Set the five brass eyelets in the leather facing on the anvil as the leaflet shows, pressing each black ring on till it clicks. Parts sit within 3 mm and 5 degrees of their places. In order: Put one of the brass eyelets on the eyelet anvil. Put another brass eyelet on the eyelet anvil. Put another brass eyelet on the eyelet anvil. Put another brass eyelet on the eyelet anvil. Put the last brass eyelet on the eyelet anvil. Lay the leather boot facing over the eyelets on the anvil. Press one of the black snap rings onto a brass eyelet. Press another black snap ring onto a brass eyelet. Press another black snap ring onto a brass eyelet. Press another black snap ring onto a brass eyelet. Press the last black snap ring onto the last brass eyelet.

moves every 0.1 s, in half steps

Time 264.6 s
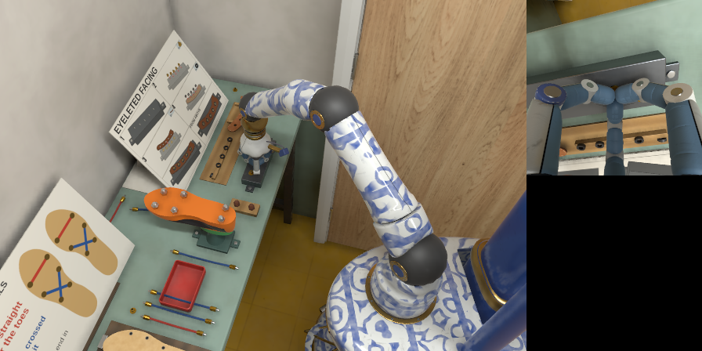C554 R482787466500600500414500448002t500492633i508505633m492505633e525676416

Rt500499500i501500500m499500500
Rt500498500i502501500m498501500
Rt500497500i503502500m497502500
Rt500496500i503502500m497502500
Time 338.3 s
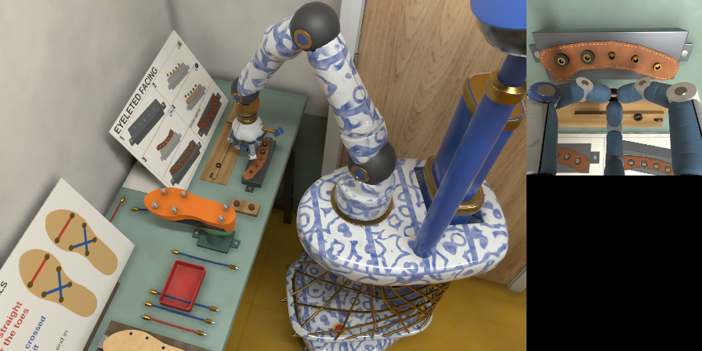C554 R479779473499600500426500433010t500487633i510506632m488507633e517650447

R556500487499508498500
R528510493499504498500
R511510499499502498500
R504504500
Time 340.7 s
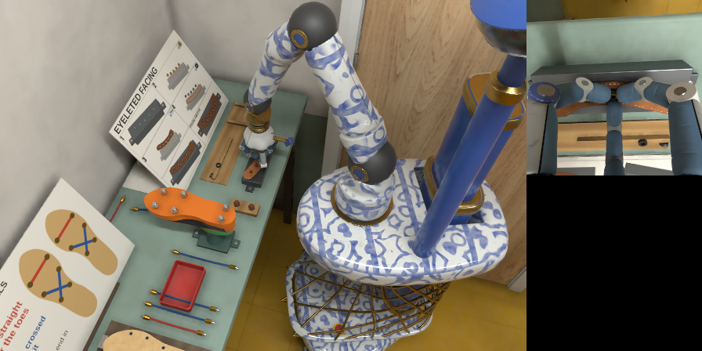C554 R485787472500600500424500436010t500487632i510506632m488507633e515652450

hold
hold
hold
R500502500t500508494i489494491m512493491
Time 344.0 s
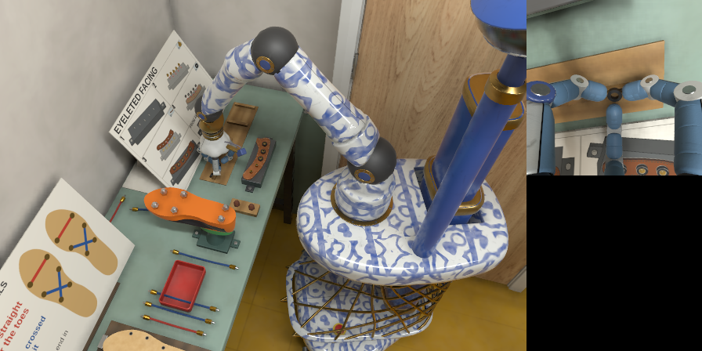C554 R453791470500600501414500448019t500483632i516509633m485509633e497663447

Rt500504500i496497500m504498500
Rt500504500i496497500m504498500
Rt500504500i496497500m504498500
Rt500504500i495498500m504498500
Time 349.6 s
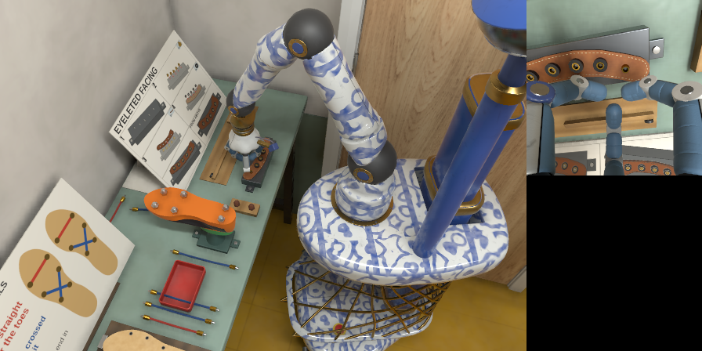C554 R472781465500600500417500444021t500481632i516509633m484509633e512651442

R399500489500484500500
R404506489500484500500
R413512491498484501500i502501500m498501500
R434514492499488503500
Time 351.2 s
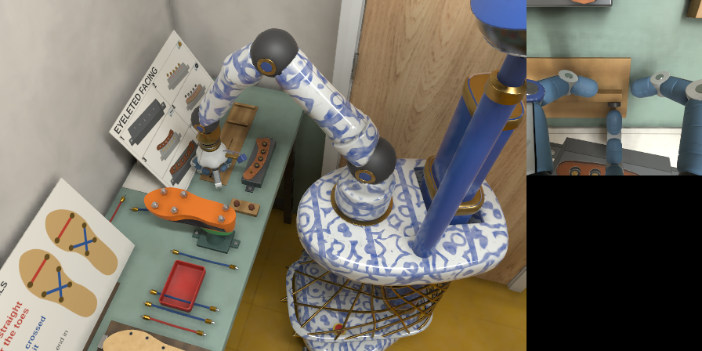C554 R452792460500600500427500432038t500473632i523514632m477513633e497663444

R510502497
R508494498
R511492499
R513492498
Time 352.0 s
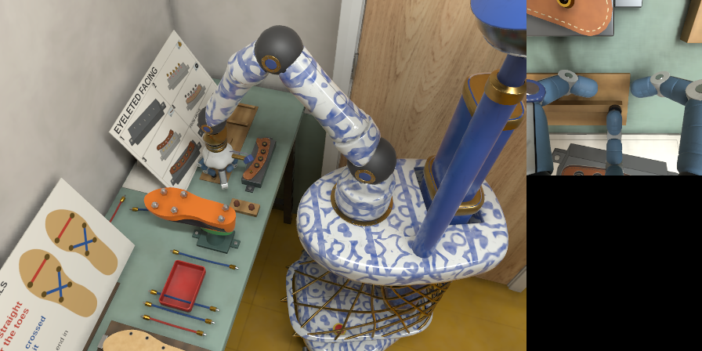C554 R456791459500600500427500432038t500473632i523514632m477513632e499660443

hold
R500496500
hold
Rm499501500
R498498501t500503500i498499500m502499500
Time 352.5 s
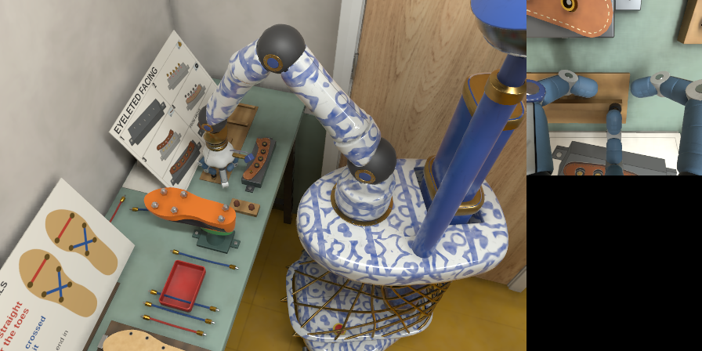C554 R457789459500600500427500432038t500473632i523514632m477513632e500659443

R485492505t500505500i496498500m504498500
R470486508
R466484508t500504500i496498500m504498500
R469484508t500503500i496498500m503498500
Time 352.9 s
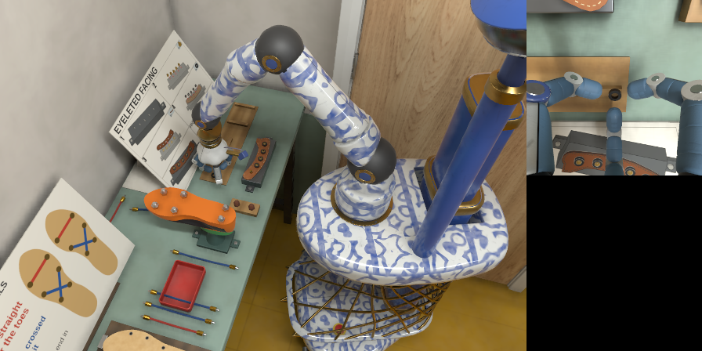C554 R452787460500600500427500432029t500478632i520512632m481511632e499660443

R480490505t500503500
Rt500504497i493496496m507496496
Rt500501500i499499500m501500500
Rt500503498i495497497m505497497
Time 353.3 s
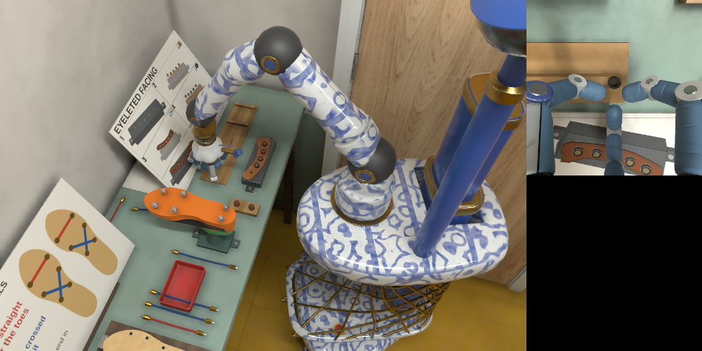C554 R449786461500600500427500432019t500482631i514509630m486508630e498661443

R501502502t500499502i502501502m497501502
R503512501i502501502m498501502
R504522500
R504524500
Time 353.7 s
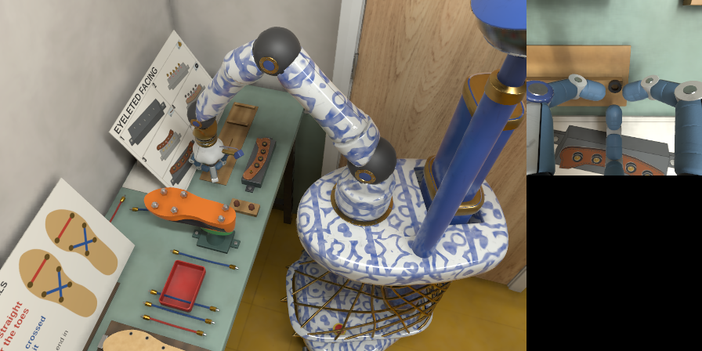C554 R450788461500600500427500432022t500481633i516509632m484509632e497662444

R502520499
R500512500
hold
hold
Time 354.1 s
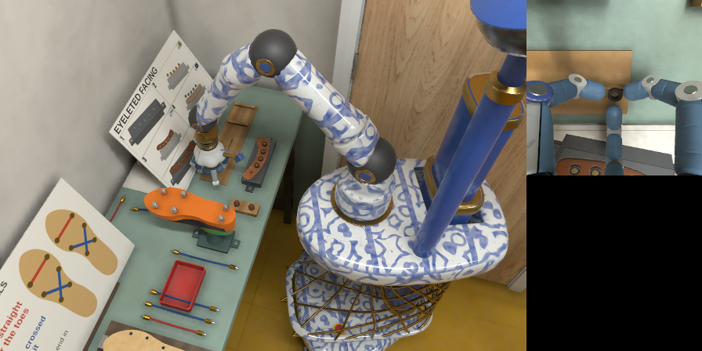C554 R450791461500600500427500432022t500481633i516510633m484509633e496663444

hold
Rt500506500i496497500m504498500
hold
Ri496497500m504498500
Rt500505500i495497500m504497500
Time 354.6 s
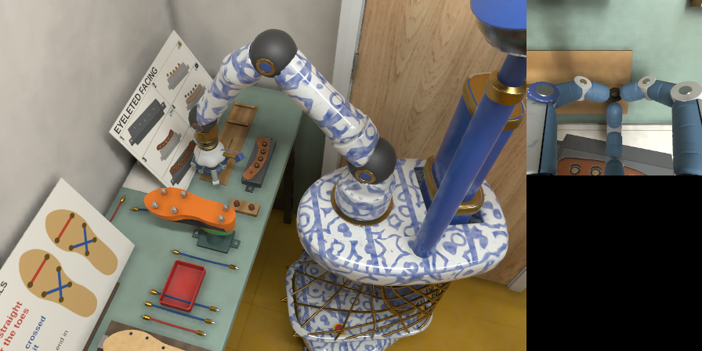C554 R450791461500600500427500432014t500486633i514508633m486508633e496663444

Rt500504500i495498500m504497500
Rt500504500i495498500m504497500
Rt500501498i498499498m502499498
Rt500503497i495497496m505497496
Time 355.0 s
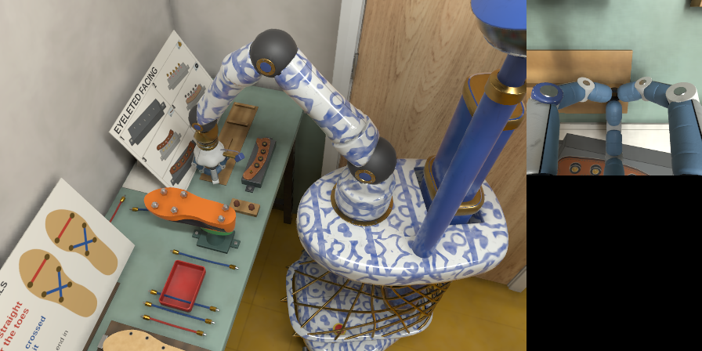C554 R450791461500600500427500432009t500488634i511506634m488506634e496663444

Rt500505495i492496493m508496493
hold
R504492500
R511478499500502500500
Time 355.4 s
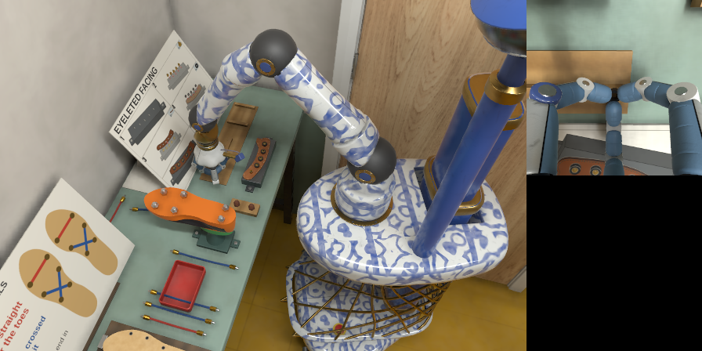C554 R450791461500600500427500432010t500488633i511506633m488506633e496663444

R529464500500508500500e527470483
R552460497500516500500
R572462497500522500500
R583466498500524500500
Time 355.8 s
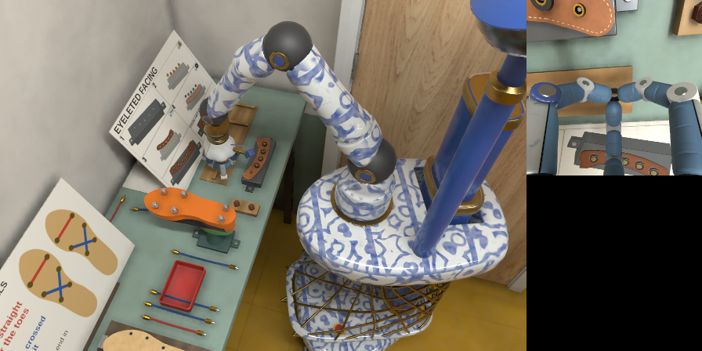C554 R460783461499600500421500439010t500488633i511506633m488506633e505655440

R586474499499524498500
R581482497499522498500
R564492498499518498500
R539506499499512498500
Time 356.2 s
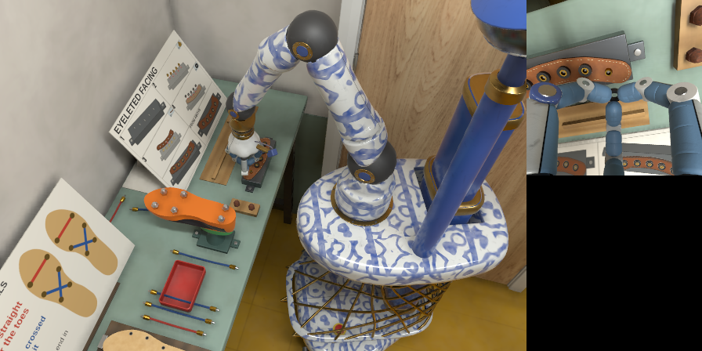C554 R475779460499600500413499451010t500488633i511506633m488506633e515648438

R517512498
hold
hold
hold
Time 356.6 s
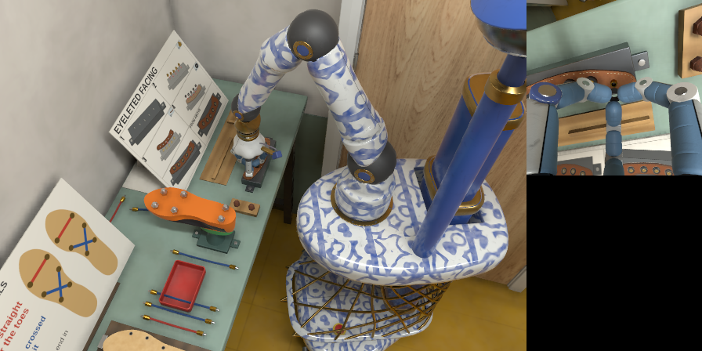C554 R478781460500600500411500454010t500488633i511506633m488506633e515648438

R499516503
R501530502
R500530500
R499520498t500505497i493495494m509497494
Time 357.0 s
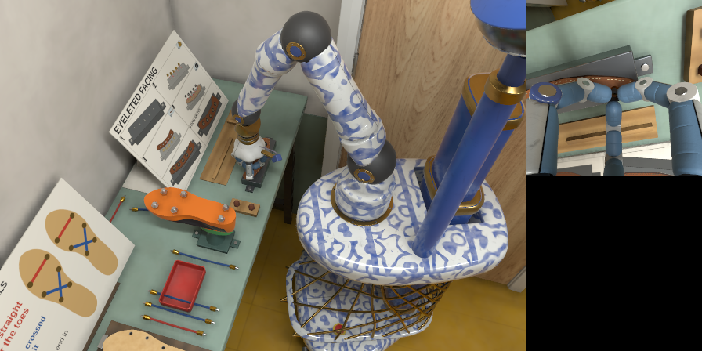C554 R478785460500600500411500454010t500488633i511506633m488506633e511651440

R500510500
hold
hold
hold
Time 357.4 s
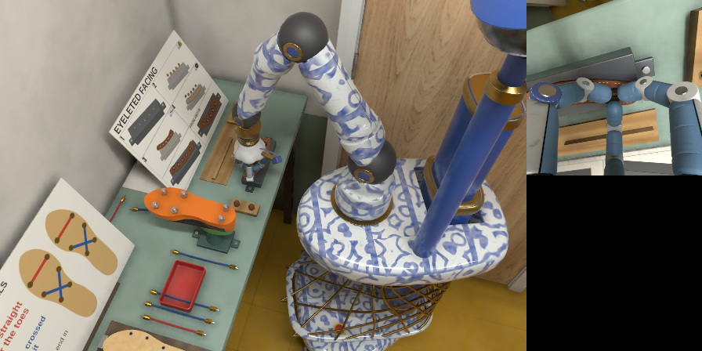C554 R478787460500600500411500454010t500488633i512506633m488507633e510651441

R500506500t500509494i487492490m513493490
R500514500t500514489i480489482m520489482
R500520500t500516488i478488480m521488481
R500526500
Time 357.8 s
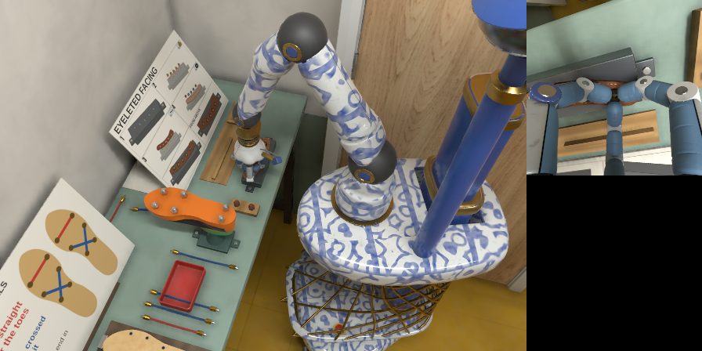C554 R478787460500600500411500454010t500488632i512506633m489507632e510652441

R500524500t500516488
hold
R500512500
R500500500
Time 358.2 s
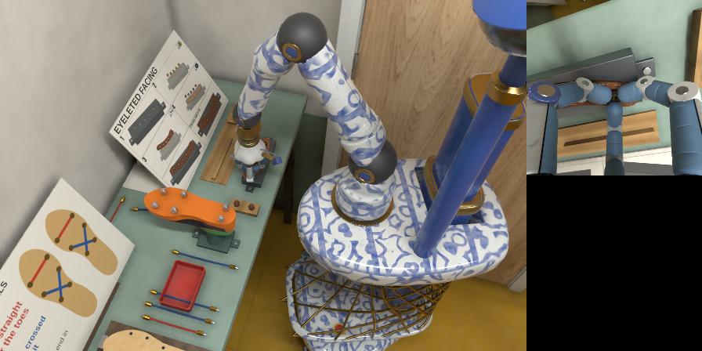C554 R478787460500600500411500454010t500488632i512506632m488507632e510652442

R500496500
R500494500
hold
hold
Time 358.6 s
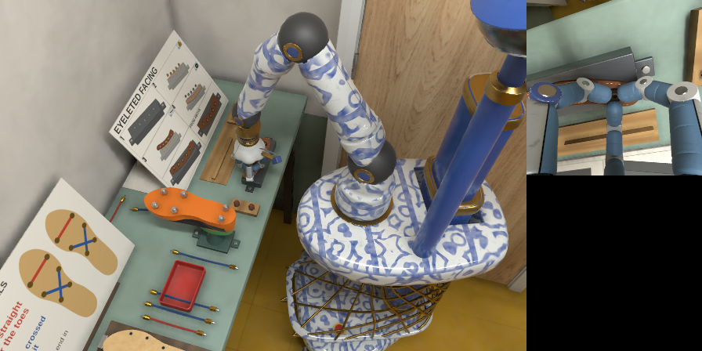C554 R478787460500600500411500454010t500488633i512506633m488507632e511652441

hold
hold
R500500500t500510493i486492489m514492490
R500502500t500502499i497498499m503498499
Rt500499500i501500500m499500500
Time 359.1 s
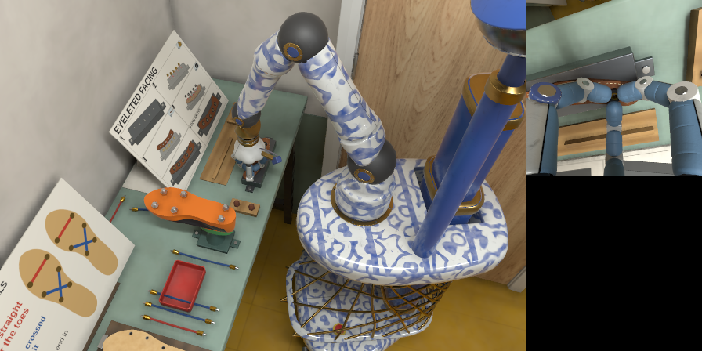C554 R478787460500600500411500454010t500488633i512506633m488507633e510652441

R500498500t500498500i501501500m499501500
R500482500t500497500i502502500m498502500
R498462501t500495500i504503500m496503500
R495440503t500490500i508505500m491505500
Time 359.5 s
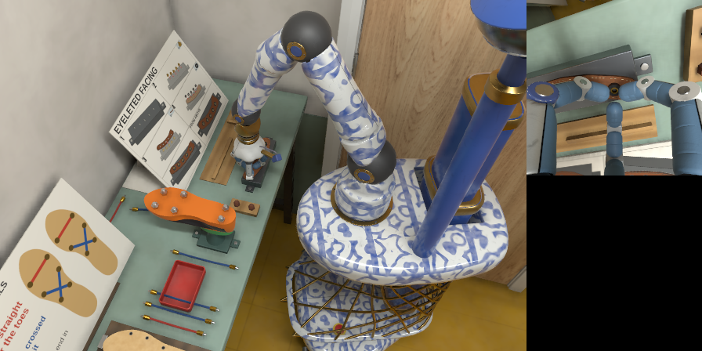C554 R478784460500600500411500454013t500485633i513507633m487508633e513650440

R492424506t500486500i512507500m487507500
R488420508t500485501i513508500m487507501
R488424508t500490500
R489442505m495503500
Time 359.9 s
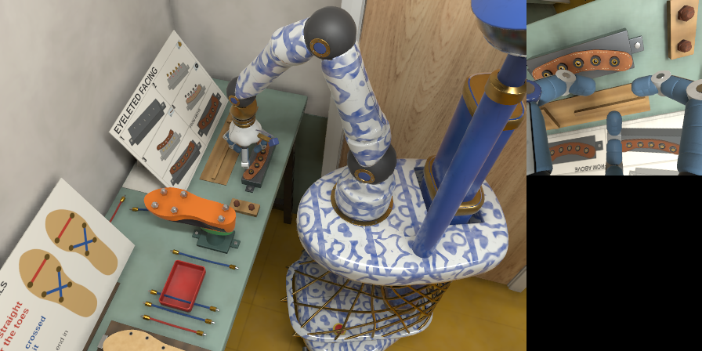C554 R476769461500600500411500454042t500470633i525514633m475515633e523644434

R493462503
R496480502
hold
hold
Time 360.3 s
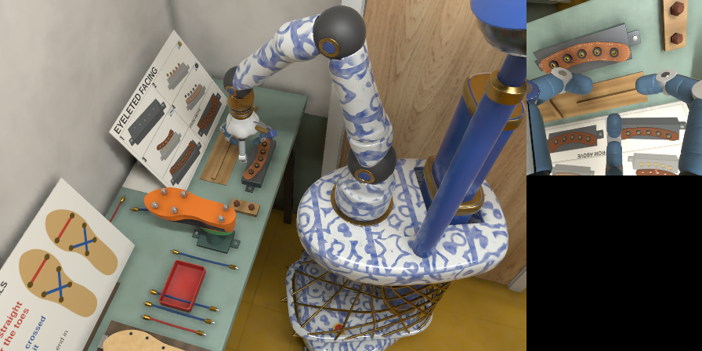C554 R475762462500600500411500454049t500467633i528516633m472516633e526643433

hold
hold
hold
hold
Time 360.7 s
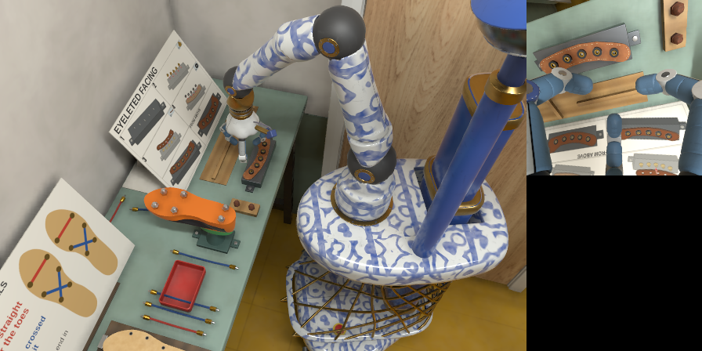C554 R475762462500600500411500454049t500467633i528516633m472516633e526643433

hold
hold
hold
hold
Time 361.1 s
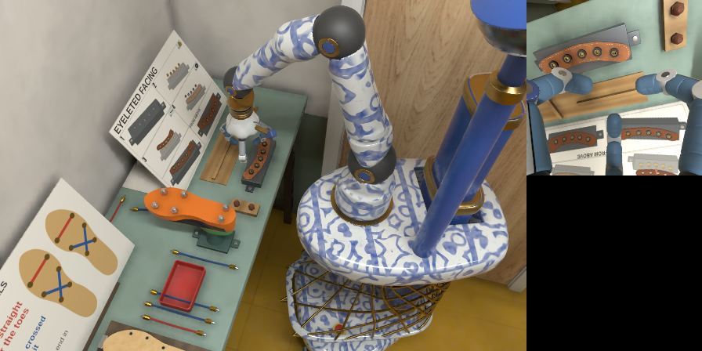C554 R475762462500600500411500454049t500467633i528516633m472516633e526643433

done
